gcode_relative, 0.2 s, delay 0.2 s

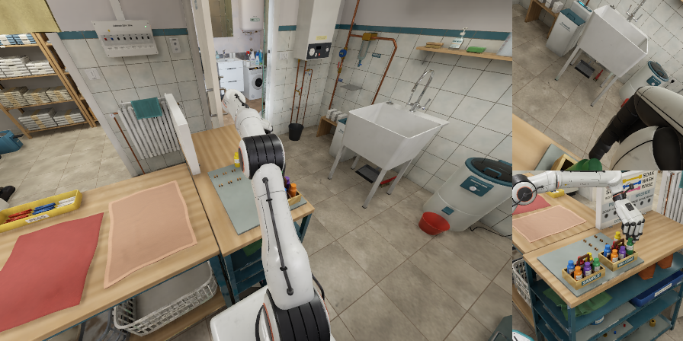R 752 -285 137, 0 -1 -100, 0 -100 1, 8, tips 21 45 176, 22 84 178, 9 64 90, -15 60 80, -31 60 73. Base. Camera 17 116 670, 67 -35 -65, -46 -89 0

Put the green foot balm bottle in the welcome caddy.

G91 G1 X0.2 Y0.1 Z-5.9 A0.0 B0.0 C0.0 S0.0
